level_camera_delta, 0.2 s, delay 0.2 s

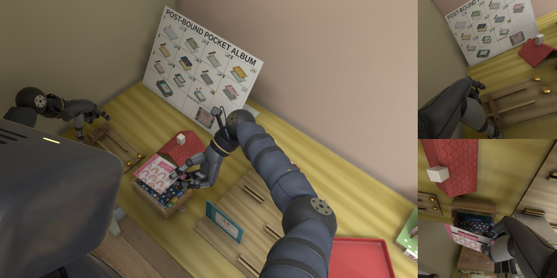R -71 776 448, -91 11 -40, 19 97 -17, 0, tips 15 38 124, 24 52 125, 7 53 125, -10 42 56, -22 41 51. L -336 840 657, 17 98 -11, -55 0 -84, 70, tips 15 11 123, 15 -104 124, 7 -44 74, -10 -40 66, -22 -40 59. Base. Camera 896, 2 80 60, 100 -2 0

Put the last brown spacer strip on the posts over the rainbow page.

R502514500499502500500t502514495i498493498m499494497r500500500l500500500 L500520499500500500501t500501500i500499500m500500500r500500500l500500500 B500500500
